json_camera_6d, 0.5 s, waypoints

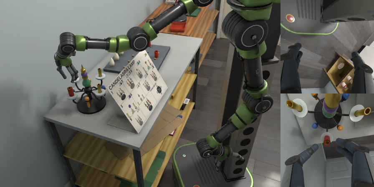R -382 -84 1391, 9 78 62, 87 24 -44, 45, tips 0 -32 145, 12 31 146, -12 31 146. L 485 385 1415, 45 65 61, 88 -46 -16, 126, tips 0 75 145, 12 -74 147, -12 -74 147. Base. Camera 1810, -7 -78 -62
{"right": {"position": [-0.382, -0.084, 1.391], "rotation": [0.490, -0.581, 0.650, 0.867, 0.244, -0.435], "gripper": 0.045, "thumb": [0.000, -0.032, 0.145], "index": [0.012, 0.031, 0.146], "middle": [-0.012, 0.031, 0.146]}, "left": {"position": [0.485, 0.385, 1.415], "rotation": [-0.172, -0.606, 0.777, 0.875, -0.456, -0.162], "gripper": 0.126, "thumb": [0.000, 0.075, 0.145], "index": [0.012, -0.074, 0.147], "middle": [-0.012, -0.074, 0.147]}, "base": [0.000, 0.000, 0.000]}

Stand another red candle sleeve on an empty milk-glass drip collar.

{"right": {"position": [-0.297, -0.159, 1.457], "rotation": [0.687, -0.504, 0.524, 0.720, 0.375, -0.583], "gripper": 0.046, "thumb": [0.000, -0.032, 0.145], "index": [0.012, 0.031, 0.146], "middle": [-0.012, 0.031, 0.146]}, "left": {"position": [0.485, 0.385, 1.415], "rotation": [-0.172, -0.605, 0.777, 0.875, -0.456, -0.162], "gripper": 0.126, "thumb": [0.000, 0.075, 0.145], "index": [0.012, -0.074, 0.147], "middle": [-0.012, -0.074, 0.147]}, "base": [0.000, 0.000, 0.000]}
